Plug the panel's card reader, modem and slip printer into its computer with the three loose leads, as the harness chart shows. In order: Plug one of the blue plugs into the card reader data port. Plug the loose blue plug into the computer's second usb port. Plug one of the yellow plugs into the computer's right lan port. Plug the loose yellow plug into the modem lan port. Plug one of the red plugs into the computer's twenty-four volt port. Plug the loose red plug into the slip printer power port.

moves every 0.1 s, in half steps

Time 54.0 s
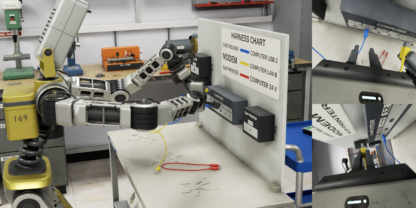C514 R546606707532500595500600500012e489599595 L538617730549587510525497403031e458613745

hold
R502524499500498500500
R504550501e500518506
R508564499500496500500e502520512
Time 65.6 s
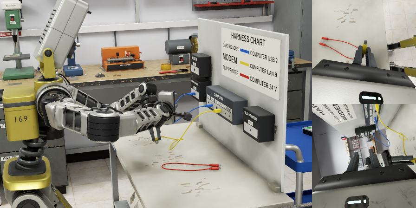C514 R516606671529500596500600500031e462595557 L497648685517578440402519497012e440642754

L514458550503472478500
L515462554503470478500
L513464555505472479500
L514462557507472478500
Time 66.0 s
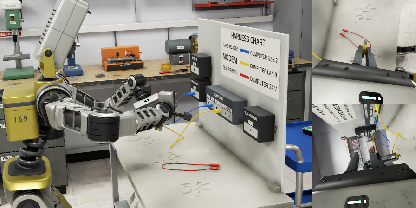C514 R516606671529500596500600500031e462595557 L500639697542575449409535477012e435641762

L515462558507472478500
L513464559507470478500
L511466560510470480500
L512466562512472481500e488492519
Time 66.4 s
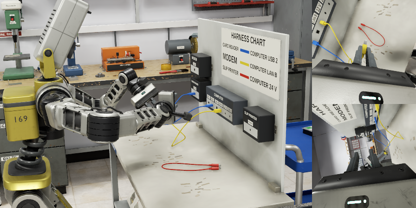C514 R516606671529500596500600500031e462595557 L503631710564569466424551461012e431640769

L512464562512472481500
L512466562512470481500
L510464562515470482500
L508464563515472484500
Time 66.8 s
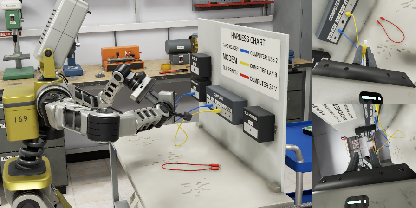C514 R516606671529500596500600500031e462595557 L505623724578561488442565452012e429637773

L508466563515472484500
L509466565517470483500
L509466565518470485500
L508464563519472487500
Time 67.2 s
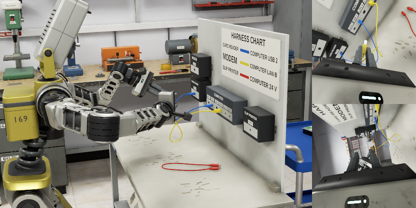C514 R516606671529500596500600500031e462595557 L507615738585551514461578451012e428633776

L506464564519470487500
L506466564519470487500
L507466566519472489500
L506464564522472490500
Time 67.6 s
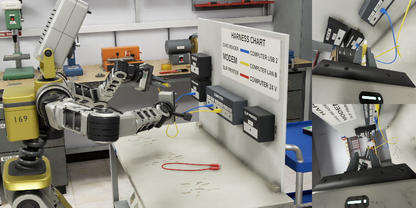C514 R516606671529500596500600500031e462595557 L509608752583540539479587456012e429629778

L507464561523470492500
L508464563521470493500
L508464563521470493500
L506466564523470494500
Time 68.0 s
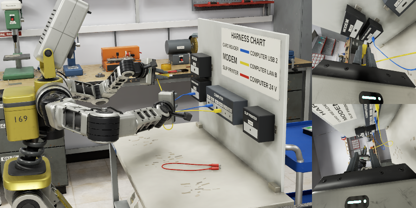C514 R516606671529500596500600500031e462595557 L510600766573527563493594468012e431624779

L507466561524472496500
L509466561523472498500
L515466558523472498500
L520468555523472498500
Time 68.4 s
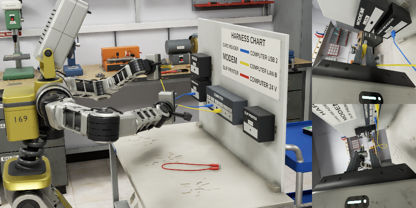C514 R516606671529500596500600500031e462595557 L513592779558513581500599484012e434619779

L531474550523470500500
L541478543522472501500
L549486531518480502500
L547494519511488502500
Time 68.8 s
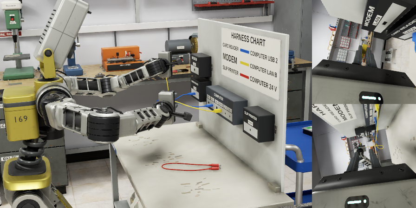C514 R516606671529500596500600500031e462595557 L522588788541501591500600499012e441614774

L531500508506494500500
L511500500502498499500
hold
hold
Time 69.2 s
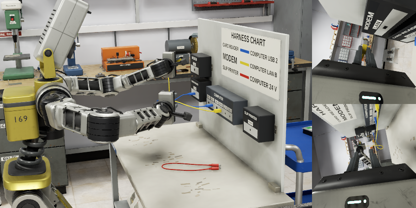C514 R516606671529500596500600500031e462595557 L524588788540499592500600501012e444613771

hold
hold
L508522497
L514542493
L522552490
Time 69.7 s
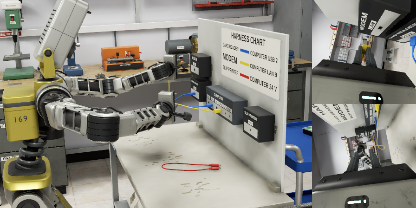C514 R516606671529500596500600500031e462595557 L526593788540500592500600500012e444615770

L526548490
L533534499498502501500
L538514505
L530502506
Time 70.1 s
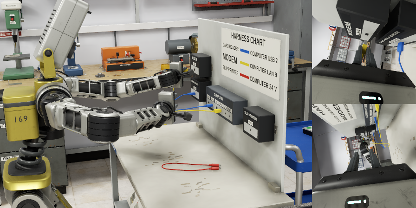C514 R516606671529500596500600500031e462595557 L533600787540500592500600500012e447617766

L523500504
L517500505
L514500503
L511500502
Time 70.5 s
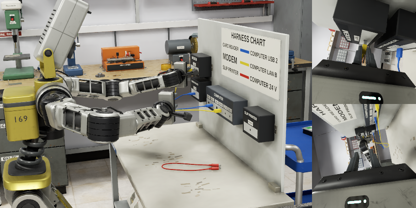C514 R516606671529500596500600500031e462595557 L537600788540500591500600500012e449616763

L511500502
L510500503
hold
hold
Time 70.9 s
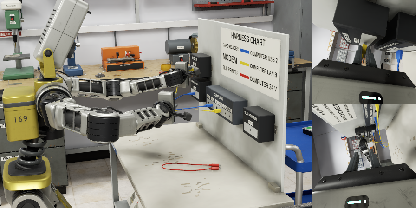C514 R516606671529500596500600500031e462595557 L538600788540500592500600500012e450615762

L508500504
L515500505500502500500
L517502507
L520502508
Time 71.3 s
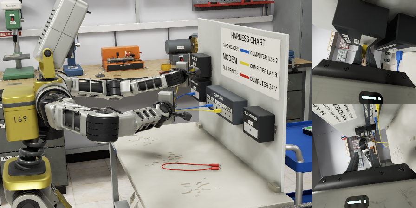C514 R515605671529500596500600500031e462595557 L539600789540500592500600500012e451615761

L517500507
hold
hold
L503502503
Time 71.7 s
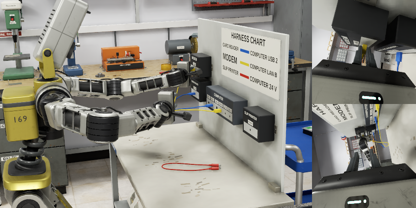C514 R515605671529500596500600500031e462595557 L540600789539500592500600499012e451614760

L494502500e492498518
L494502500500502500500
hold
hold
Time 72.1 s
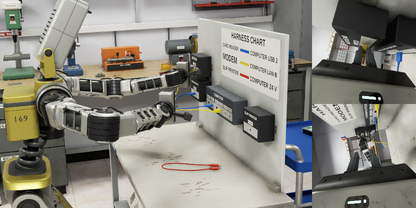C514 R516606671529500596500600500031e462595557 L540600789541500591501600500012e450614762

hold
L496500499500498500519
hold
hold
hold
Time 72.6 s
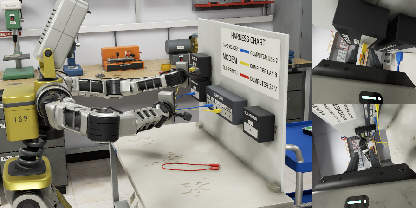C514 R516606671529500596500600500031e462595557 L539600789541500591501600500031e450614762

R497502499 L497502499
R478510497494502500500 L491502486
R462524495487504500500 L481500471
R466544500478506499500 L467498457
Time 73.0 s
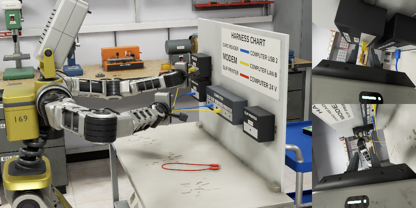C514 R511608670531504595500600496031e460595556 L537600786540500591501600500031e450615762

R481564507470508498500 L456500448
R491572510465510498500 L448500451
R493570511464510496500 L444500456
R495570510464510496500 L440500471
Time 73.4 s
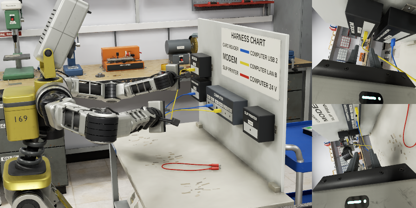C514 R508623672538526589501596472031e462595557 L526600775541500591501600500031e447619765

R497570510463510498500 L435502485
R500570511463510498500 L423500511
R504566511465510498500 L410500533e443506561
R510566511465510498500 L408500550
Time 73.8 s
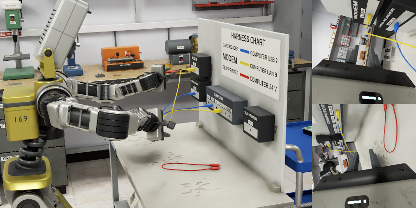C514 R508638674545548576499585447031e470595564 L510600776541500591501600500031e438622774

R517566511463510498500 L412500562
R523562511463510498500 L418498566
R529556511465510498500 L421500565
R540546511464510496500 L434500554
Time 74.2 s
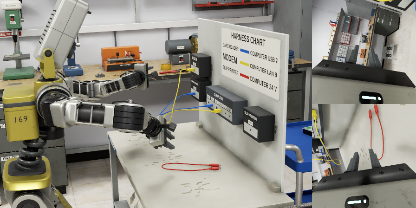C514 R513652677551565557496567426031e480594577 L491600789541500591500600500031e420621788

R549540512464510496500 L452500539
R555532510465510498500 L473500520
R557524509465510498500 L492500507
R558518509465512498500
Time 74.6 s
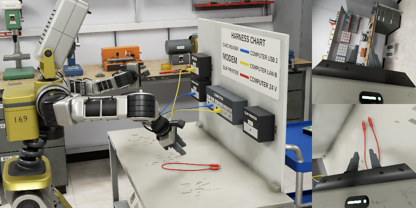C514 R525659679556576534491545411031e488590594 L484600795541500591501600500031e411620791

R560516508463512498500
R560514506463510498500
R560510506464510496500
R562508507464510496500
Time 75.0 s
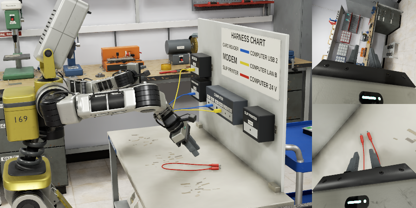C514 R538662680559581507484520403031e491588613 L484600795540500591501600500031e411620791

R562508507467510497500
R558508509476508498500
R552506509484504497500
R532504506491502499500
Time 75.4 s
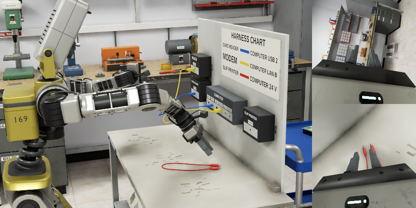C514 R551664683560579488479501402031e491592629 L485600795540500591500600500031e411620791

hold
hold
hold
hold
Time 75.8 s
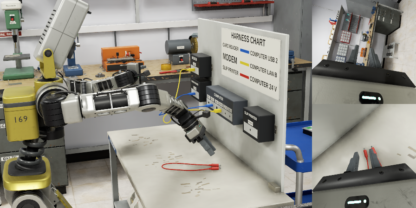C514 R552664683560579487478500402031e491593630 L485600795540500591501600500031e411620791

hold
R504516499500496500492
R508532497500494500500
R508542497502494499500
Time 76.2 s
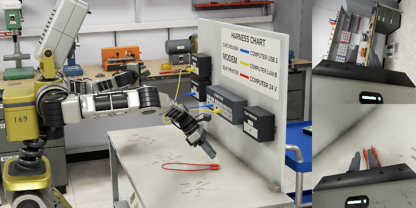C514 R554668682560579488481500402023e491595630 L485600795540500591501600500031e411620791

R504542501501494497500
R502538499
R501528502
R500516500
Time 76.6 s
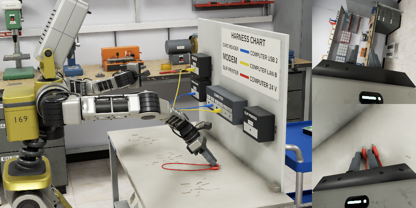C514 R554676682561578490483500401023e491600631 L485600795540500591501600500031e411620791

R500508500
hold
hold
R498500501501500502477
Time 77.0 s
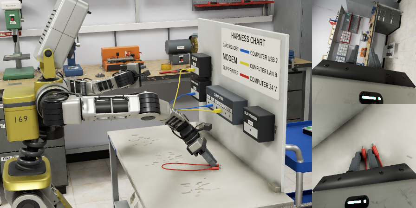C514 R554677682561579490483500401023e491601631 L485600795540500591501600500031e411620791

hold
R500498500500500500500
hold
R500496500
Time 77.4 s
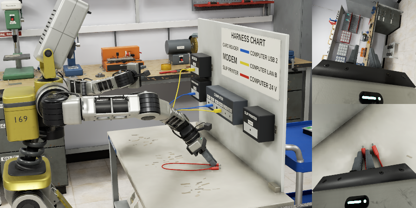C514 R554676682561579490483500401011e491600631 L485600795540500591501600500031e411620791

R500482500
R500462500
R494444500
R490440502
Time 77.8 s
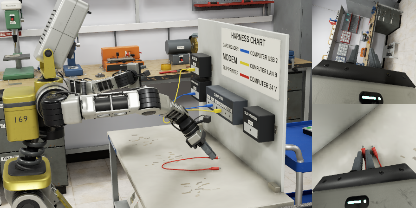C514 R553667683561579490483501401011e491596629 L485600795540500591501600500031e411620791

R494462502
R498488501
hold
hold
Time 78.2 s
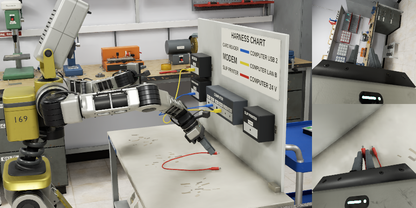C514 R552664683561579490483500401011e491593628 L485600795540500591501600500031e411620791

R473490491500498500500e500476483
R446480479500496500500
R441468455500494500500
R452462432498490501500
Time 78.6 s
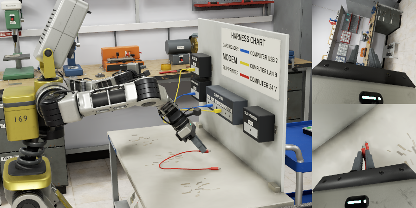C514 R542659676561579492487500401011e491586620 L484600795540500591501600500031e411620791

R475460413500490500500
R497460403500490500500
R513460400499488503500
R518458402499488503500
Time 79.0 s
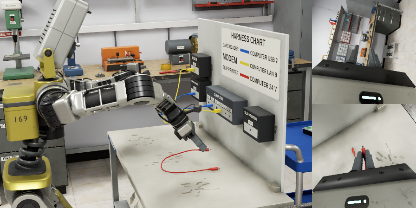C514 R542650655561579498496500400011e487578597 L485600795540500591501600500031e411620791

R518454404500488500500
R519450406500488500500e451506401
R518444408500490500500
R519440410500490500500
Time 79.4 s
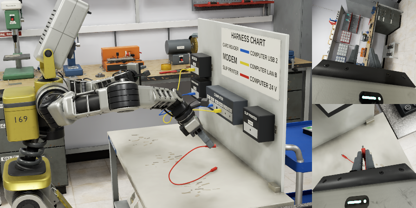C514 R546638634561579504505501400011e476578575 L485600795540500591500600500031e411620791

R518436415500488500500
R518434415498488501500
R517432417497490499500
R516430420499490498500
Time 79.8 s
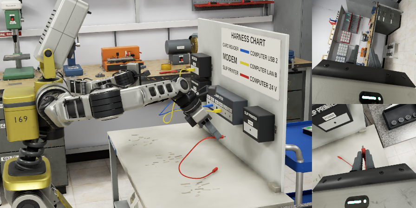C514 R550623616561579509514500401011e465580562 L485600795540500591501600500031e411620791

R515424424500488500500
R515420429498488501500
R512412445498490501500e485482495
R506410468498490501500e495474504
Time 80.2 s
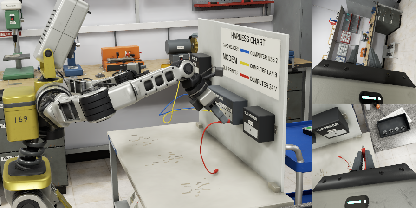C514 R552605602560579514522500402011e459579558 L485600795540500591501600500031e411620791

R494434519e505472513
R484470567500496500500e514474521
R481508594e519480523
R480534599e521486524
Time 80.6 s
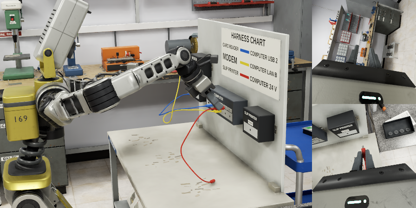C514 R549601617560579515525500403011e462573562 L484600795540500591501600500031e411620791

R480550597e525488529
R481554594
R480556592
R482558592
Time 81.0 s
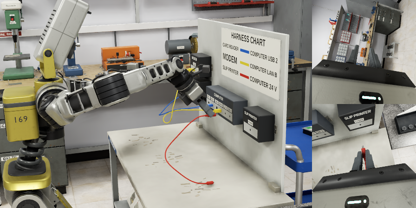C514 R545613637559579515525500403011e469571570 L485600795540500591500600500031e411620791

R484560591
R487560592e541490562
R493558592
R501556591
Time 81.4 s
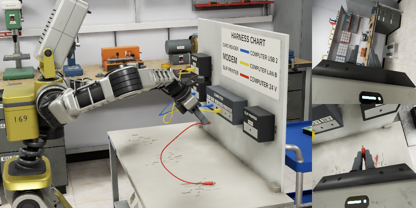C514 R543626658559579515525500403011e478569583 L484600795540500591501600500031e411620791

R524548585
R545536573
R556520550
R556506526
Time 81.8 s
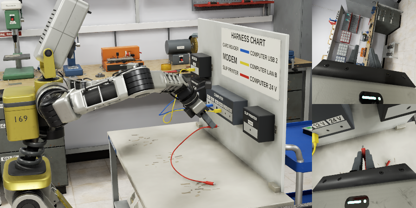C514 R552633672559579515525500403011e486573600 L485600795540500591500600500031e411620791

R537498508
hold
R502498499
hold
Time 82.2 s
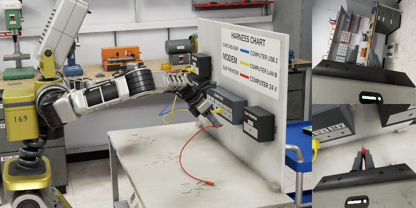C514 R556633672560579515525500403011e487575603 L484600795540500591501600500031e411620791

hold
hold
hold
hold
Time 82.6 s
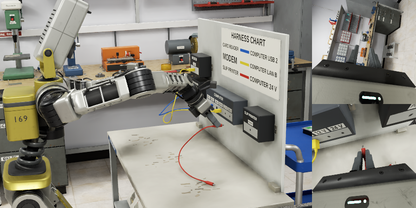C514 R556633672559579515525500403011e487575603 L485600795540500591501600500031e411620791

hold
hold
hold
hold
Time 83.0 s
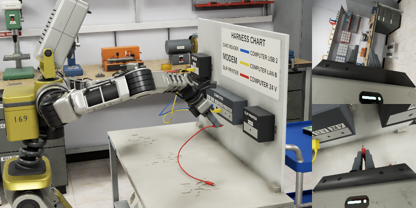C514 R556633672559579515525500403011e487575603 L485600795540500591501600500031e411620791

R499494522
R499486543
R499484556
R507484555
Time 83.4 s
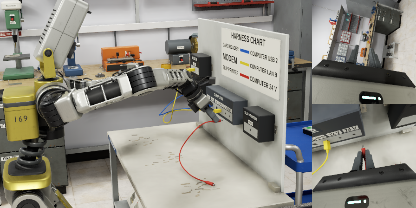C514 R556630681559579515525500403011e488574610 L484600795540500591501600500031e411620791

R521488541
R533494526
R531498514
R524500506
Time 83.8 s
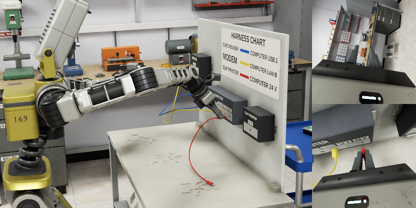C514 R562629687559579515525500403011e489576618 L485600795540500591500600500031e411620791

R516498503499500498500
R514500503
R512500504
R512500504
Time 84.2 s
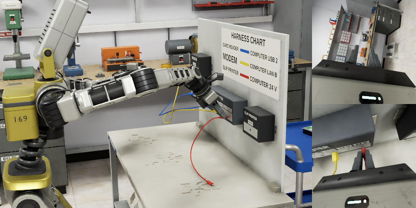C514 R564629687559579515525499403011e489578621 L484600794540500591501600500031e411620791

hold
hold
hold
R512500504
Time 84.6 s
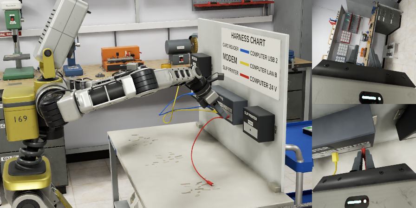C514 R564629687559579515525499403011e489578622 L484600794540500591501600500031e411620791

R517500505500500500500
R521500505
R524502506
hold
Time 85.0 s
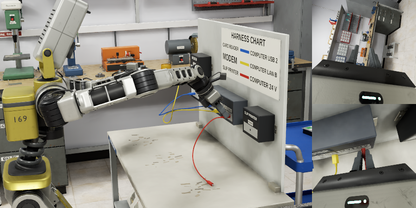C514 R566629688558581514524499403011e489579624 L484600794540500591501600500031e411620791

R517500505
hold
hold
R507500502
R498500501504498492500
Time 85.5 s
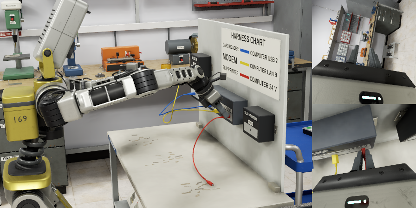C514 R566629687558580514524499403011e489579624 L484600795540500591501600500031e411620791

R496500499
hold
hold
R496498501501500502520
